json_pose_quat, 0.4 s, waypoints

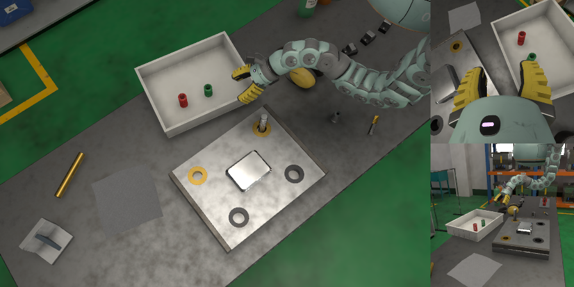R 189 -422 133, 26 -72 -64, -94 -33 -1, 55. Camera 785 -397 1159, -37 -7 -93, -13 99 -2
{"arm": {"position": [0.189, -0.422, 0.133], "rotation": [0.242, 0.737, -0.525, 0.351], "gripper": 0.055}}

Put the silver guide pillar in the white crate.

{"arm": {"position": [0.241, -0.307, 0.117], "rotation": [0.262, 0.717, -0.534, 0.364], "gripper": 0.054}}
